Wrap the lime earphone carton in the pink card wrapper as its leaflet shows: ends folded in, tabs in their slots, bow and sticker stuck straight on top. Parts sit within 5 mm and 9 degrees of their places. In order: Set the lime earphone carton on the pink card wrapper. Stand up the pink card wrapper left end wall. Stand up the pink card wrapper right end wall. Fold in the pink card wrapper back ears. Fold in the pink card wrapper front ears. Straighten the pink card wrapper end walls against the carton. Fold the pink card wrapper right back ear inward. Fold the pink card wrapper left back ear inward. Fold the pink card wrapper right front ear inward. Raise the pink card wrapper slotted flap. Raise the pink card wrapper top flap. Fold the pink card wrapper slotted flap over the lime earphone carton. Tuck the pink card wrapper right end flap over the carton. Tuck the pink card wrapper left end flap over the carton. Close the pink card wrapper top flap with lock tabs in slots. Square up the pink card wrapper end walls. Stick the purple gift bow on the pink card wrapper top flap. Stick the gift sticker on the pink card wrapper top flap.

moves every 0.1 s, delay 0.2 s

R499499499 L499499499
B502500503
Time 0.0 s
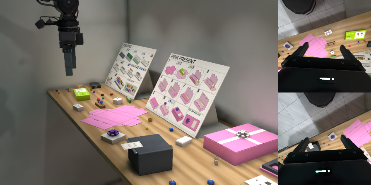C516 R443549494500600500488500599110e399444434 L421552595500600500488500599110e348462591

B506499511
B512498522
B519498532
B525498542
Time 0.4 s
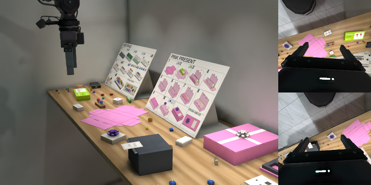C516 R444549496500600500486500599110e400444436 L420552597500600500486500599110e348462591

B529498551
B534498559
B538497565
B540497571
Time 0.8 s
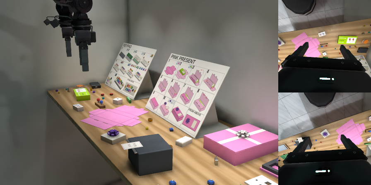C516 R452550512500600500472500596110e415445445 L414552609500600500472500596110e343462593

L499499498 B542498575
B544498577
B545497577
B544497577
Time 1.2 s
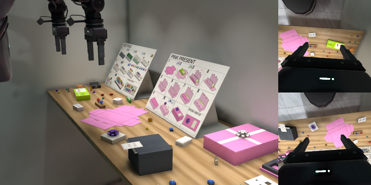C516 R459549543500600500449500586110e442445471 L397552626500600500449500586110e332462593

B542498574
B540498570
B537497565
B533497559
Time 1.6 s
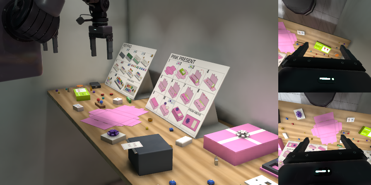C516 R458549572500600500431500572110e458444497 L380552639500600500431500572110e324462591

B529498551
B524498542
B518498532
B512499521
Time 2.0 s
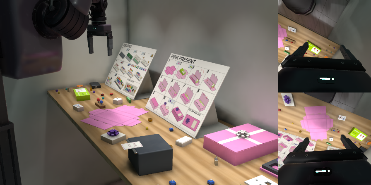C516 R455549589500600500421500561110e465444513 L367552644500600500421500561110e319462589

B506499510
R500499497
hold
hold
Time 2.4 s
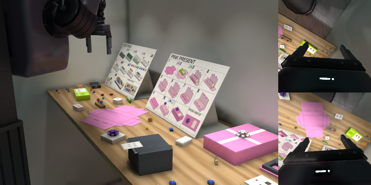C516 R452549596500600500418500557110e468444523 L362552646500600500418500557110e316462588

hold
hold
hold
hold
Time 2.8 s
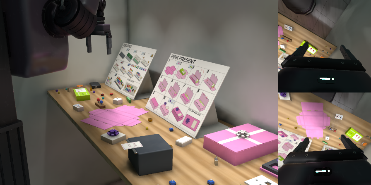C516 R453549596500600500418500557110e468444523 L362552646500600500418500557110e317462588

hold
hold
R500500498500501500500
R500501499500503501500
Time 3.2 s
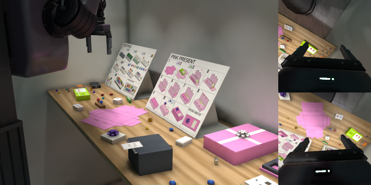C516 R453549595500600500418500557110e468444523 L362552645500600500418500557110e317462588

R500501499501505501500
R501501499501508501500
R501502498501512502500
R501503498501515503500
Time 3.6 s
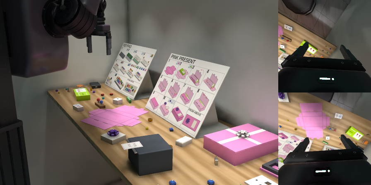C516 R453550596499600500421499562110e469445523 L362552646500600500418500557110e317462588

R501504498501517503500
R502505498501519503500
R502505498500522504500
R503505498500525505500
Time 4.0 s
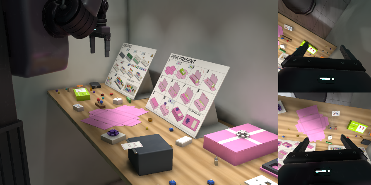C516 R453552596495600502438495579110e474446523 L362552646500600500418500557110e317462588

R503506498500527505500
R504507497500530505500
R505507496499532506500
R506508496498534506500
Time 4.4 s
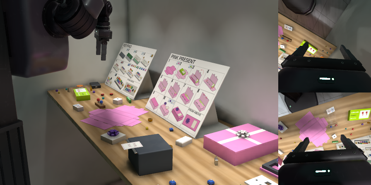C516 R454555595489599505474493596110e482450523 L362552646500600500418500557110e317462588

R508509496497536506500
R509509495497537506500
R510510494497538507500
R511511493496540507500
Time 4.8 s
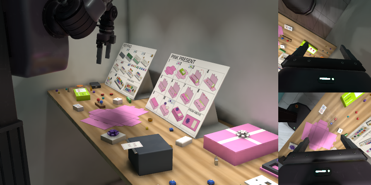C516 R457558594484598508528497596110e493456522 L362552646500600500418500557110e317462588

R513512492494542507500
R514512491494542507500
R515513490494542507500
R516514488493543507500e522525489
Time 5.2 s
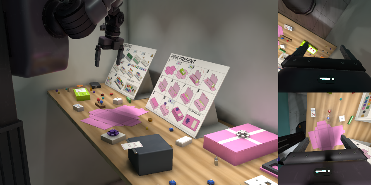C516 R463564592480597512579509561110e504464519 L362552646500600500418500557110e317462588

R517514487492544507500e521526488
R518515485492544506500e518524487
R519516483492543506500e516523486
R519516482492543506500e515523485
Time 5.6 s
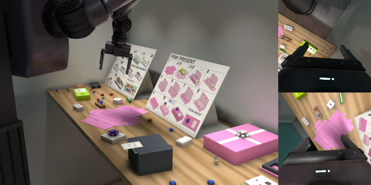C516 R471571587479597515597523489110e516477512 L362552646500600500418500557110e317462588

R519516481492542505500e513523485
R519515480492541504500e511522485
R519515479492540504500e510520483
R519515478492539504500e508520484
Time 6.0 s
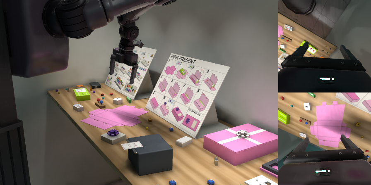C516 R480578579482597515568524430110e522487504 L362552646500600500418500557110e317462588

R519515477492537503500e507519484
R517514477493535502500e506517483
R516513477493533501500e504515486
R515512477493531501500e503514487
